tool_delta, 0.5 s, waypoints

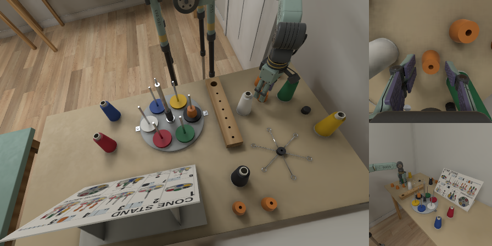R 246 597 457, 0 100 0, 76 0 65, 55. Base. Camera 646, -11 87 49, 99 13 0

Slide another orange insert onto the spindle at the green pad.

R500500507500500500476 B500500500
